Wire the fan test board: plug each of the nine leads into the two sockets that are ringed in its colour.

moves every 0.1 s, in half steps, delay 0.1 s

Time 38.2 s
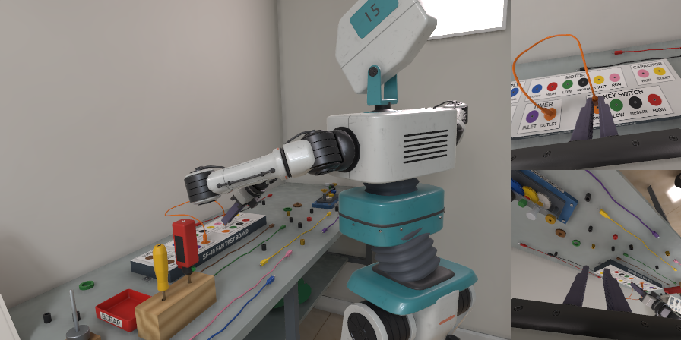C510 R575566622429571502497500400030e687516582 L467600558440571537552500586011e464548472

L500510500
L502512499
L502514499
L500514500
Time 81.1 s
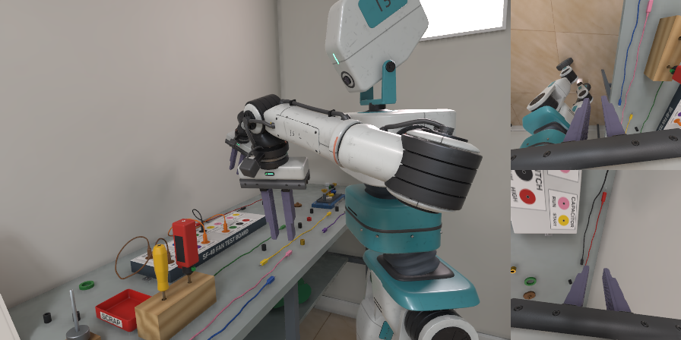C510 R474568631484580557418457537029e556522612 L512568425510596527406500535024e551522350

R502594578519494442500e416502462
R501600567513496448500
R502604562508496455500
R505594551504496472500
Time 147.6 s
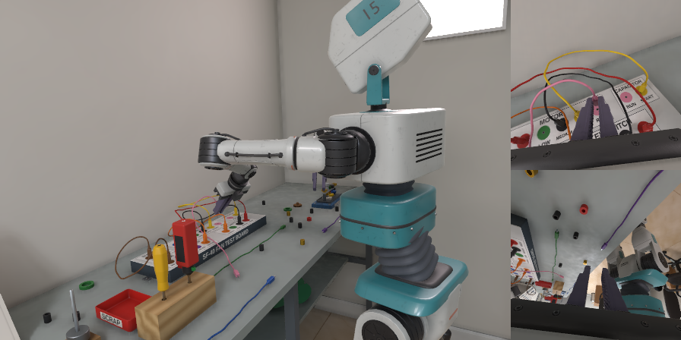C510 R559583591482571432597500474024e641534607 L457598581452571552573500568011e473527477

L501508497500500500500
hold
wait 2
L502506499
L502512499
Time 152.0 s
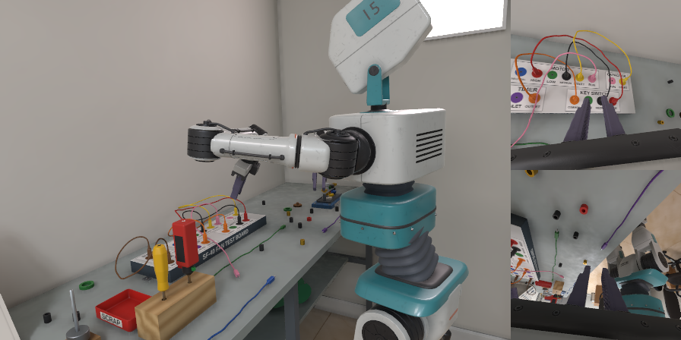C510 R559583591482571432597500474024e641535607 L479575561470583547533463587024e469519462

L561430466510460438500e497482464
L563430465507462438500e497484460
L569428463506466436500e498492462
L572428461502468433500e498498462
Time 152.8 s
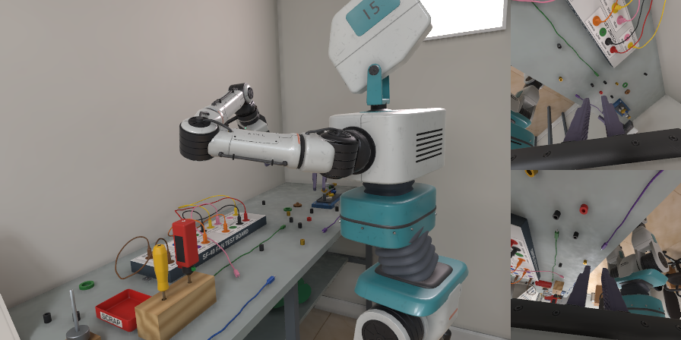C510 R559583591482571432597500474024e641534607 L509543544529583548448471581024e468515446

L569420459486490445500
L560432464489496462500
L548454471495500480500
L536478478498500492500
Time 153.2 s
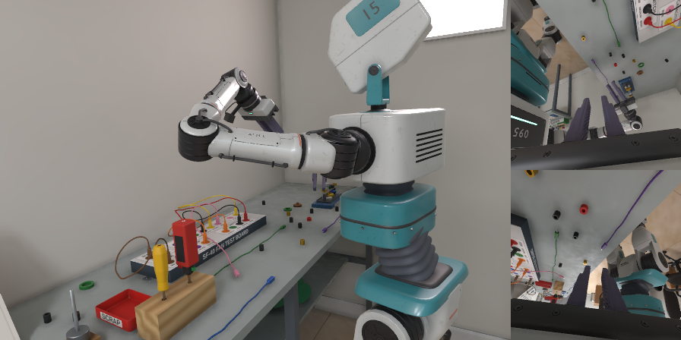C510 R559583591482571432597500474024e641534607 L523527535553572545437498578024e468515441

L519492489
hold
hold
hold
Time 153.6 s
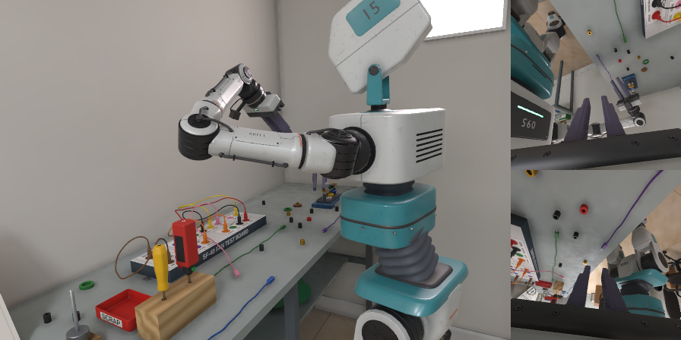C510 R559583591482571432597500474024e641534607 L527526533555571544437500578024e469514440

hold
B500500501
B500500508
B500500520
B500500535
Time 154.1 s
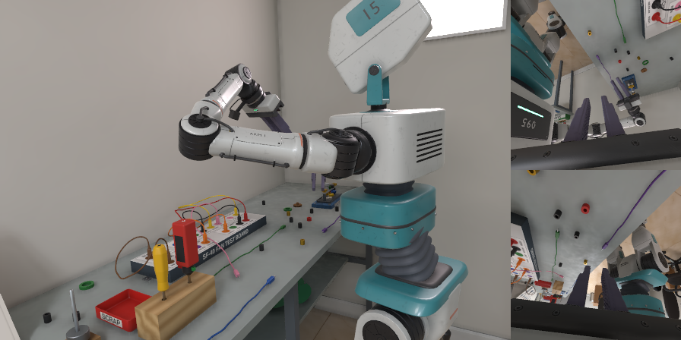C510 R556583590484571431597500477024e637534608 L525526531553571546435500576024e470514437

R497500499500498500500 B500500547
L498500497 B500500558
R499500498 B500500565
R499500498 B500500570
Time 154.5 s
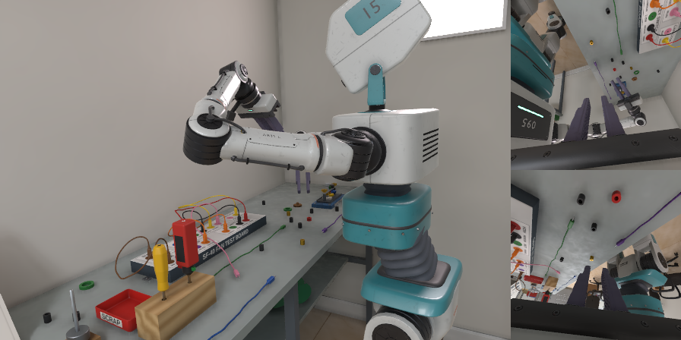C510 R538583581496571429600500495024e614535613 L517526518545571554423500564024e479514415

B500500571
B500500570
B500500565
B500500558
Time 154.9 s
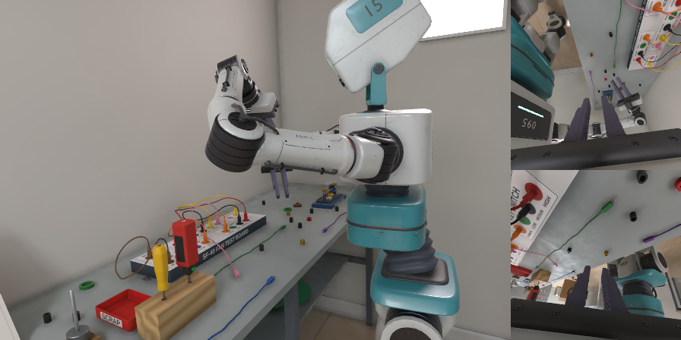C510 R517583566512571430599500516024e584535614 L511526500532571563411500546024e495514392

B500500547
B500500535
R501500502 B500500522
L499500503
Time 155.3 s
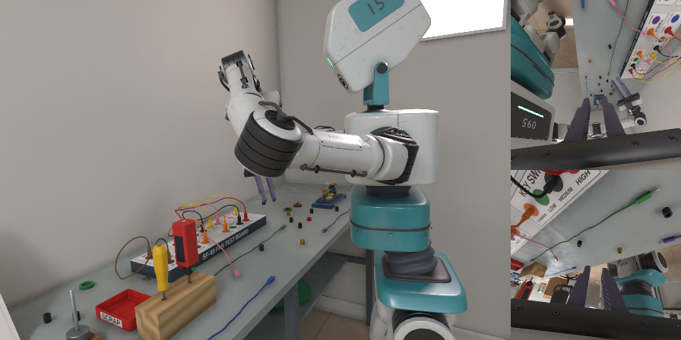C510 R508583556520571432596500528024e569535611 L509526489525571566407500535024e506514381

R502500503 L500500504
hold
hold
hold
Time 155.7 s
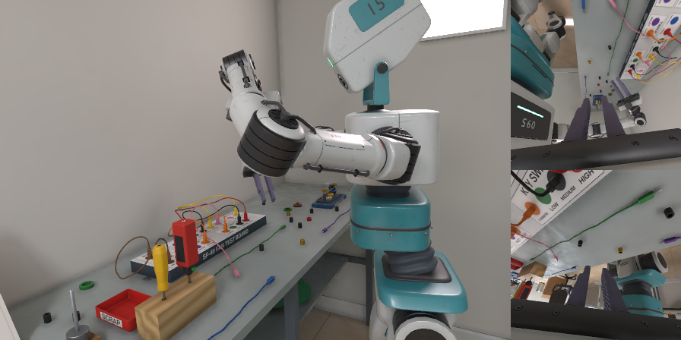C510 R508583557519571432596500528024e570535611 L509526490525571566407500536024e506514381

R488502477
R474506453
R458512425502502499500
R445518405502506499500
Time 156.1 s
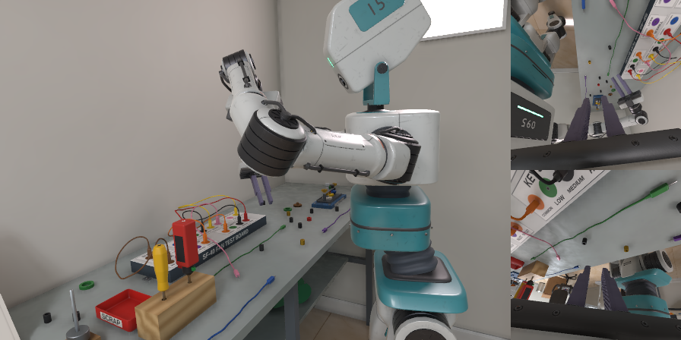C510 R504584550519571432596500527024e566535610 L509526490525571566407500536024e506514381

R441520393500508500500e435508457
R440518392500508500500e436506452
R439518390500508500500e433510442
R438520388501508502500e433510435
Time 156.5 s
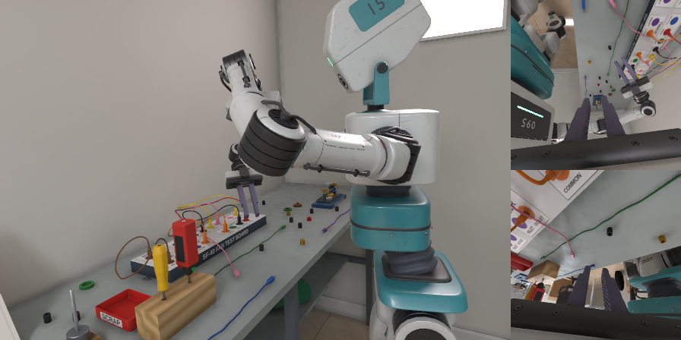C510 R491588526517571432597498523024e552537600 L509526490525571566407500536024e506514381

R440526389499508503500e441512433
R447534396499508503500
R465552418
R486564441499504503500
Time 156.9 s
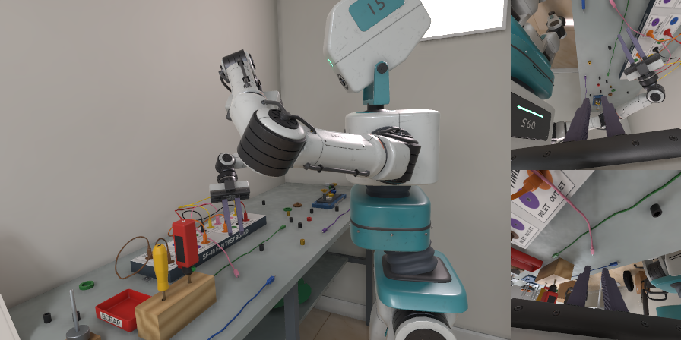C510 R479597500513571431598499518024e537542581 L509526490525571566407500535024e506514381

R496558463
R499542479
R499522491
hold
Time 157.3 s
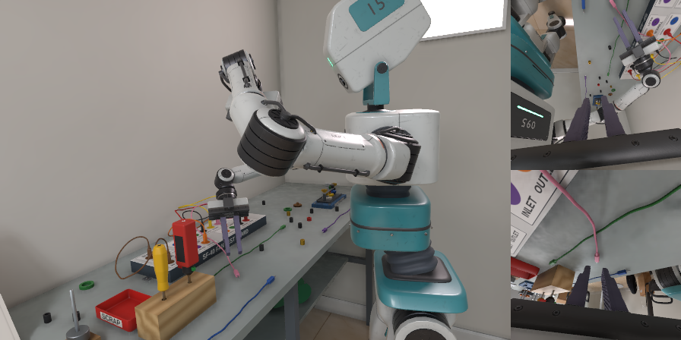C510 R479606495512571431599500517024e536547578 L509526490525571566407500536024e506514381

hold
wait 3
R501500502
hold
hold
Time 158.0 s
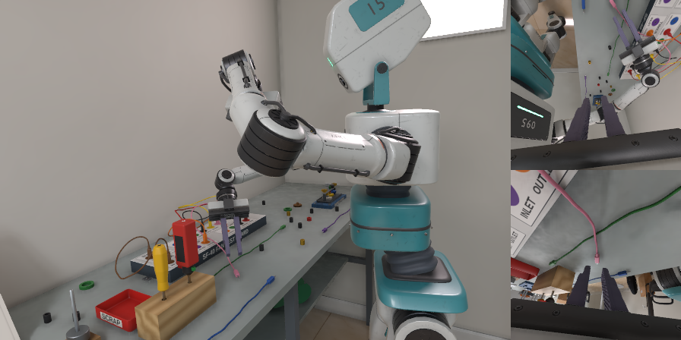C510 R479606495512571431599500517024e536547578 L509526490525571566407500536024e506514381

hold
R502512480
R504526465
R505540469
R501546483500500500500e496518481
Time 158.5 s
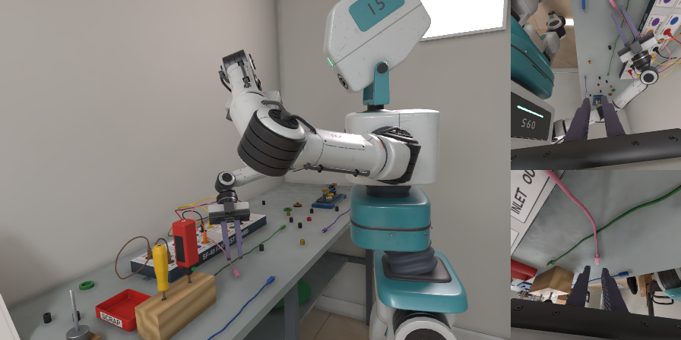C510 R479609491512571430599500517024e535549576 L509526490525571566407500536024e506514381

R502540492
R499528498
R500516500
hold
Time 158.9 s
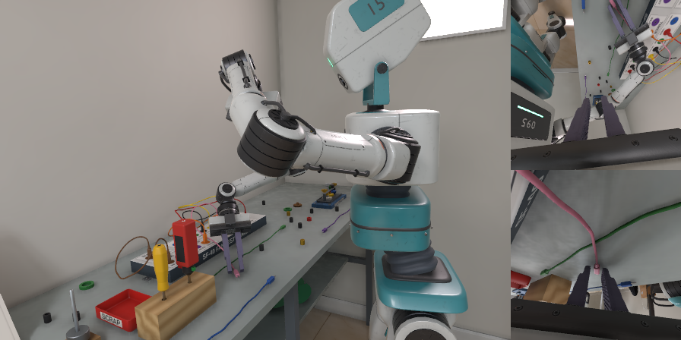C510 R480618489512571430599500517024e535553572 L509526490525571566407500536024e506514381

hold
R500502500500500500476
hold
hold
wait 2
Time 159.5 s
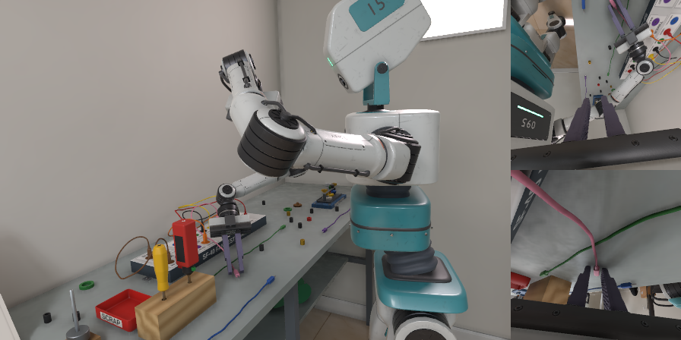C510 R480618489512571430599500517011e535553572 L509526490525571566407500536024e506514381

hold
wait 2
R497480511
R494454525
R490424541501500502500
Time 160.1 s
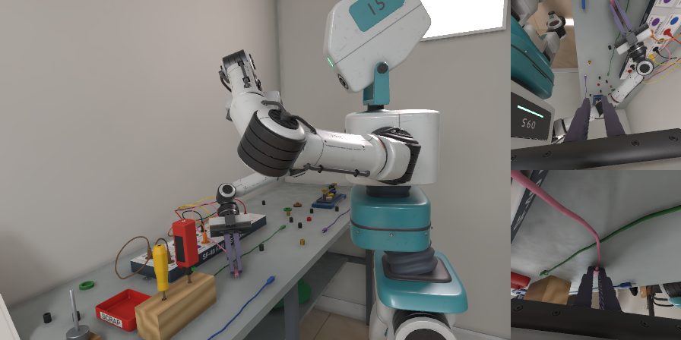C510 R479616489512571430599500517011e535552573 L509526490525571566407500536024e506514381

R487406552500498504500
R485396560502494511500e509442539
R484392563504492519500e513436541
R482392564506490526500e521436543
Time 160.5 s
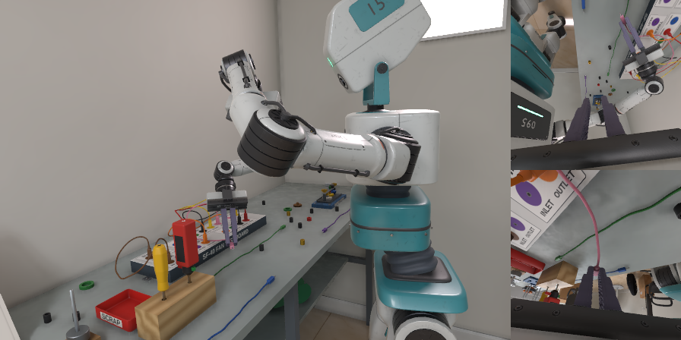C510 R476594502508572432598507519011e538539584 L509526490525571566407500536024e506514381

R482396564507488531500
R481398570509486534500
R480400575512486535500
R478408581513486534500
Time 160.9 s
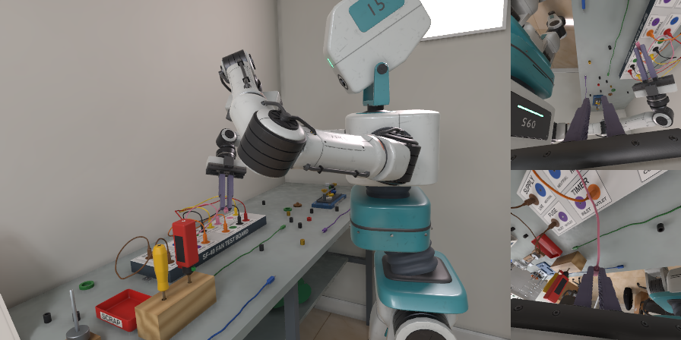C510 R472570518496577437591529529011e543527592 L509526490525571566407500536024e506514381

R475418590516486535500e525456522
R472428601516486535500e524458521
R472438610519484535500e526466520
R471450615522484536500e526476520
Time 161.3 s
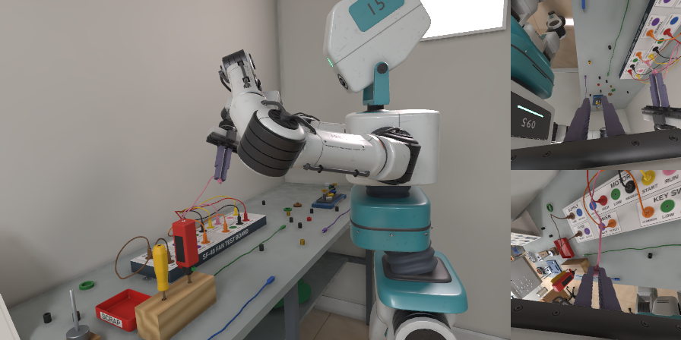C510 R466553538481581445576548543011e549518597 L509526490525571566407500536024e506514381

R469458619523484535500e524480516
R469468623525482534500
R467476624529482534500
R468484626532482534500
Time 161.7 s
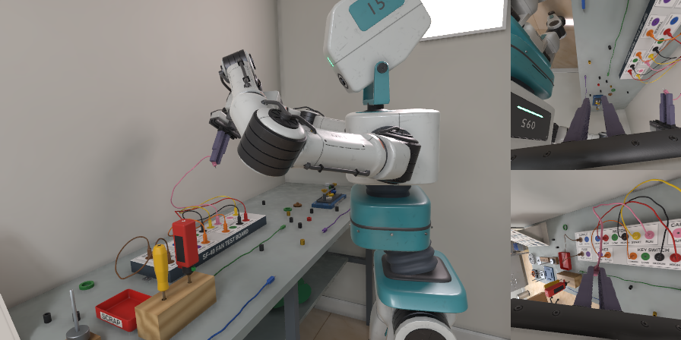C510 R459544565466583456555556562011e553515600 L509526490525571566407500535024e506514381

R469490628535480535500
R470496630537480534500
R476506627540480532500e518502515
R490532611541480529500e539518530
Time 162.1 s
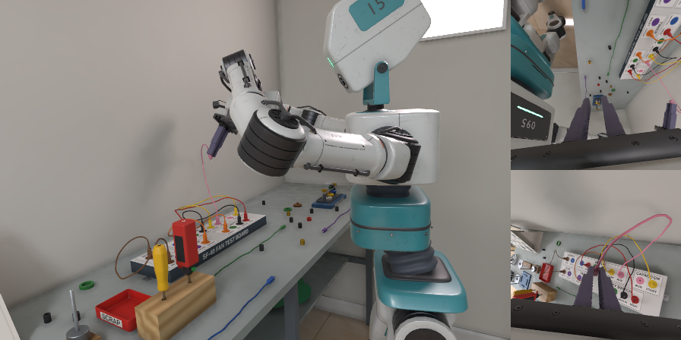C510 R453542594450581471530548582011e556515602 L509526490525571566407500535024e506514381

R504556588543480528500e557538545
R522574540538482524500e577550552
R535580496532484518500e591544546
R541586471531486516500
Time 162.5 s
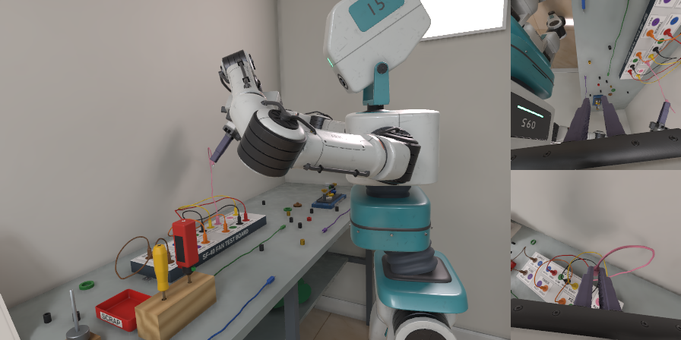C510 R454553609438577485511527595011e567522610 L509526490525571566407500536024e506514381

R546598463530486515500
R544608464525486511500
R537614468519488508500
R526608477512494504500
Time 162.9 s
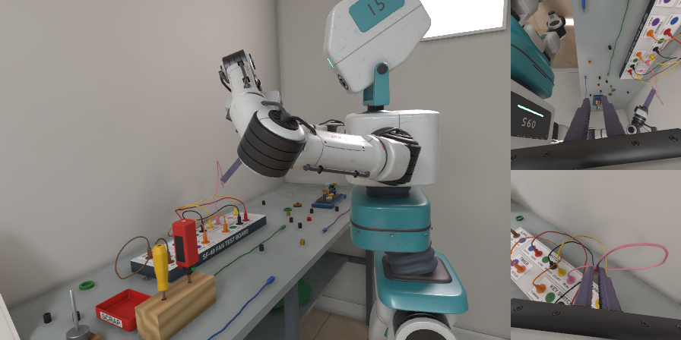C510 R464578602430572496499504600011e587532617 L509526490525571566407500536024e506514381

R515598486
R508578493
R503558498e496512498
R502534499e497500499
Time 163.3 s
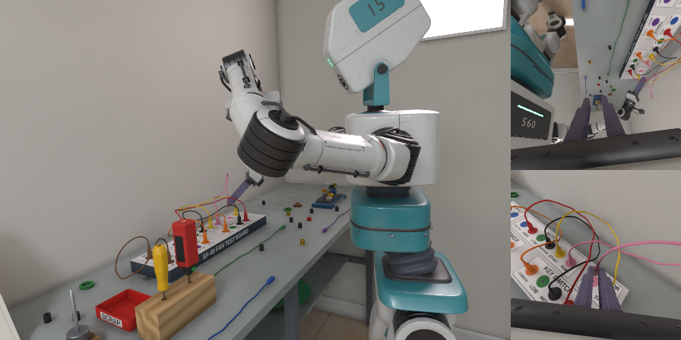C510 R468596599429571498497500600011e588537617 L509526490525571566407500536024e506514381

Re497500499
R500502500
hold
hold
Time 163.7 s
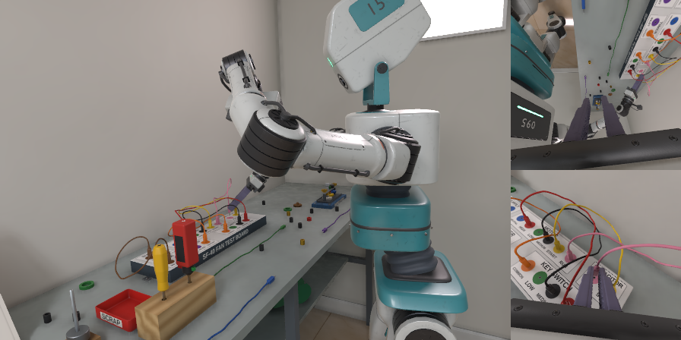C510 R468601599429571498497500600011e587537617 L509526490525571566407500535024e506514381

hold
R500504500
R499508503
R501512502
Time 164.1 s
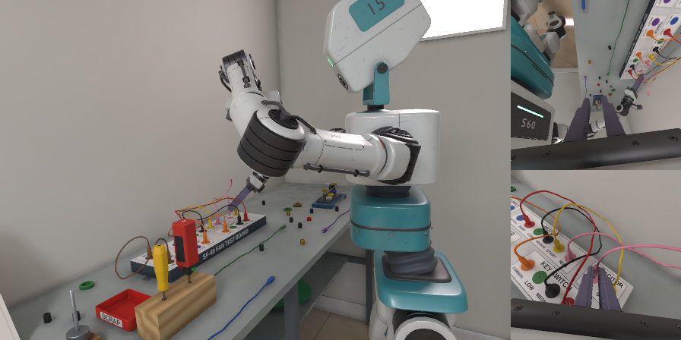C510 R468601599429571498497500600011e587538617 L509526490525571566407500536024e506514381

R500514500
R500514500
R500514500
hold
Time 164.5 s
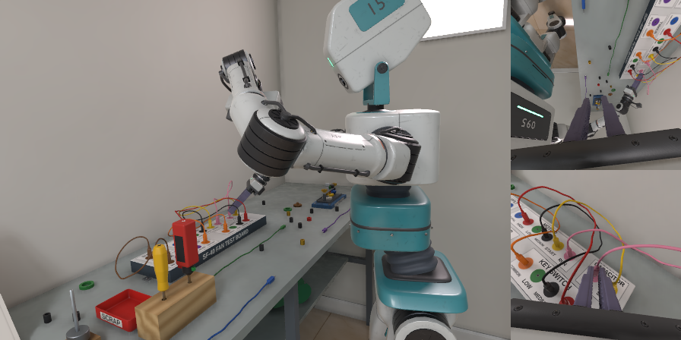C510 R468604599429571497497500600011e587538617 L509526490525571566407500536024e506514381

R501508502
hold
hold
hold
R501516502501500497500
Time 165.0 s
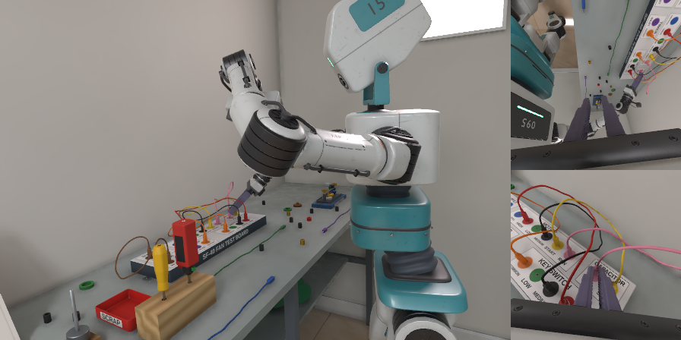C510 R468604599429570497497500600011e587539616 L509526490525571566407500536024e506514381

R501528502501500495500
R501532502
R504536502500500493500
R504530502
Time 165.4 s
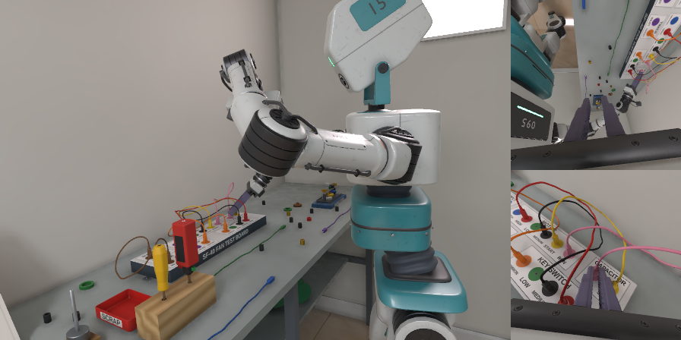C510 R468606599429571498497500600011e586539616 L510526490525571566407500536024e506514381

R504528502
R502514503500500496500
R501498502500500500500
R501496502
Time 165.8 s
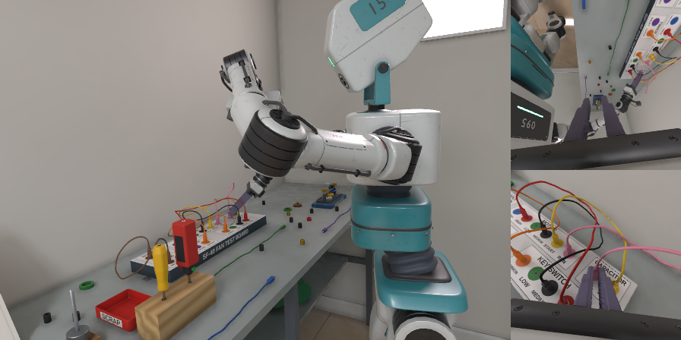C510 R468606599429571497496500600011e587539616 L509526490525571566407500535024e506514381

hold
hold
hold
R501494502500500500513
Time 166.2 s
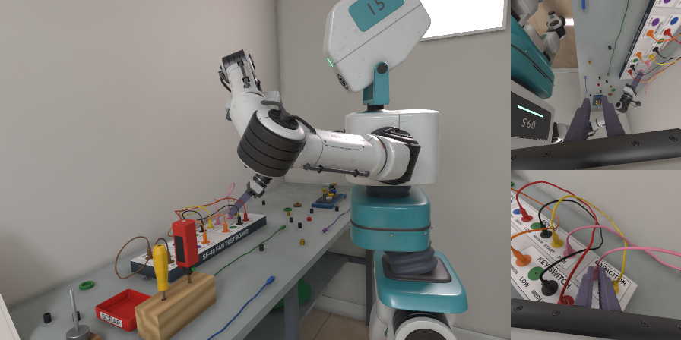C510 R468606599429571497496500600011e587539616 L509526490525571566407500536024e506514381

hold
hold
hold
hold
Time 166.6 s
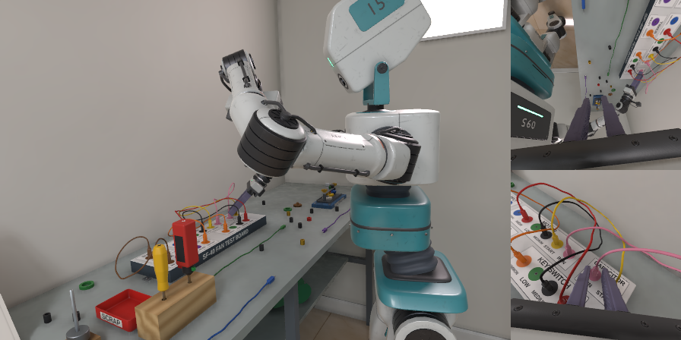C510 R468605599429571497496500600024e587539616 L509526490525571566407500536024e506514381

hold
R500502500
R502500499 L500500496
R516484500 L492500475498500501500
R535464500 L485500448497500502500
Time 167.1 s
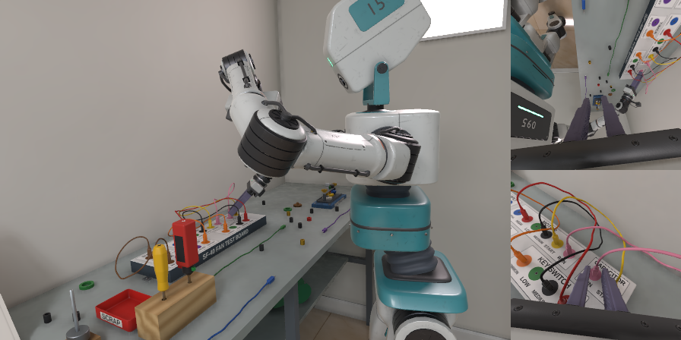C510 R468605599429571497496500600024e587539616 L509526489525571566407500536024e506514381

R554440496497502499500 L477500416497498502500
R568424489493504500500 L470500395496498500500
R571412478482508497500 L470502395497500499500
R566410465471514494500 L474500410502502499500
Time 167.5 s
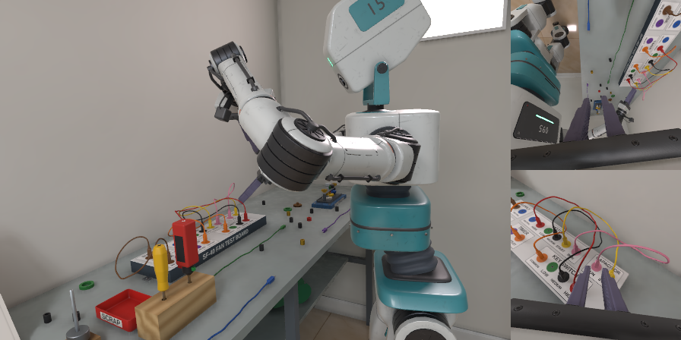C510 R481591598429571496499504600024e599534618 L503526470523573564406500534024e513517371

R545412443459522490500 L481500432503502498500
R524418420450526486500 L487500454503502498500
R497434402447528485500e458488504 L491502477
R475450389446530483500e427490502
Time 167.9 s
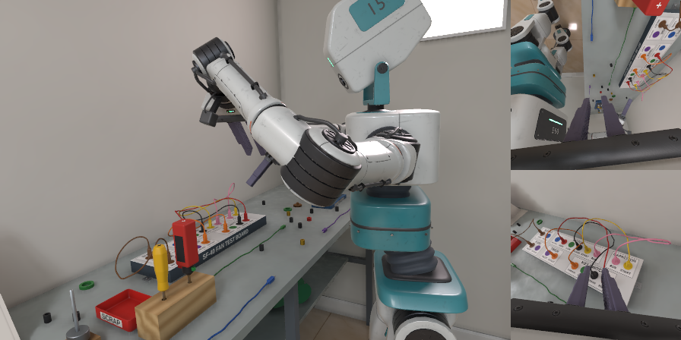C510 R490572584433573485518535592024e606530618 L500526456525571566406500535024e521521364

R465464383447530481500e412490497
R464472382449530477500e408490490 Le502496499
R463480380451530476500e404494483
R463486380452530475500e404498476
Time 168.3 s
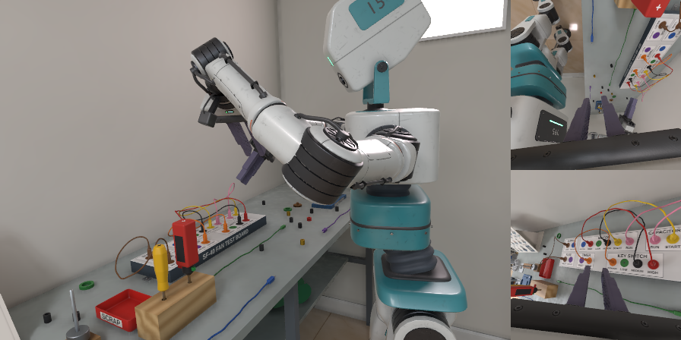C510 R482564558440575471545561565024e588527617 L500526456525571566407500536024e521520363

R461488381453530472500e403494467
R462492383455532471500e406494460
R462502383455532468500e413500456
R462510383457530467500
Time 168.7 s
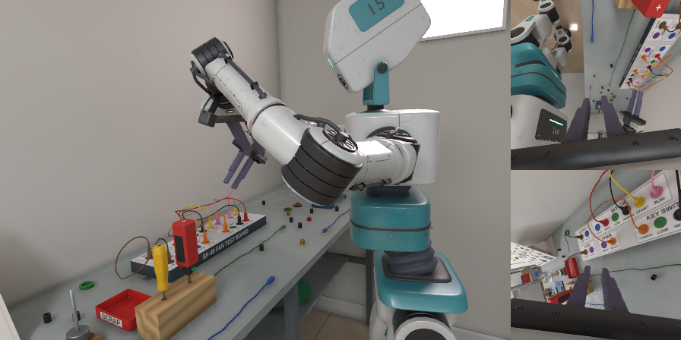C510 R474562531449575458571565529024e566526610 L500526456525571566407500536024e521521364

R462522385461530465500
R461532388462532464500
R463548396463532462500
R466562404465530461500e443536436
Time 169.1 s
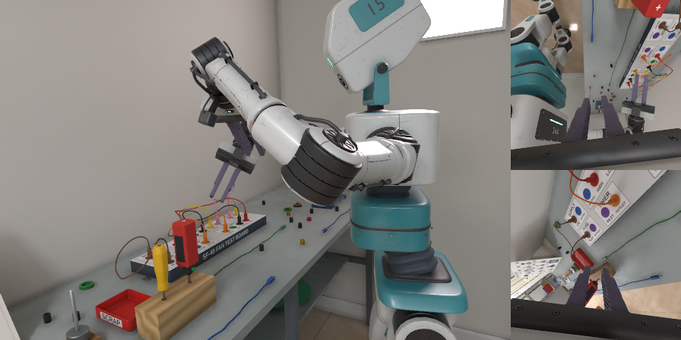C510 R465570503460574446591541489024e544531593 L500526456525571566407500536024e521521364

R466576413467530461500e453542437
R469586421470530462500e458550434
R471592429478524467500
R474592437483518475500
